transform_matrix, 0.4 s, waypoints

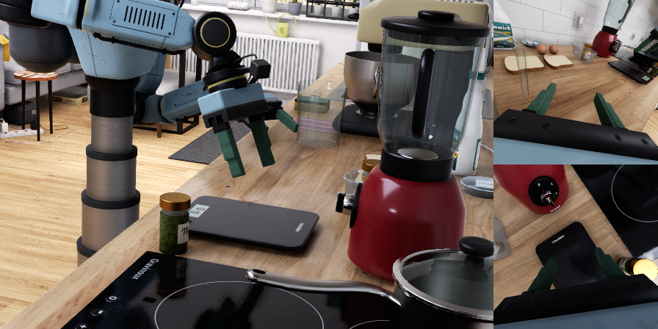R 481 -497 1032, 41 -14 -90, -33 -94 -1, 72. L 408 -14 977, 74 -62 -26, -64 -77 1, 72. Camera 770 -1603 1368, -25 93 -28, 96 28 7
right matrix: 0.849 -0.328 0.415 0.481 -0.298 -0.945 -0.137 -0.497 0.437 -0.007 -0.900 1.032; gripper: 0.072
left matrix: 0.203 -0.639 0.742 0.408 -0.156 -0.770 -0.619 -0.014 0.967 0.010 -0.256 0.977; gripper: 0.072

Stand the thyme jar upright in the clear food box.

right matrix: 0.759 -0.498 0.419 0.397 -0.436 -0.867 -0.240 -0.606 0.483 -0.001 -0.876 1.032
left matrix: 0.204 -0.638 0.743 0.408 -0.156 -0.770 -0.618 -0.014 0.966 0.010 -0.257 0.977
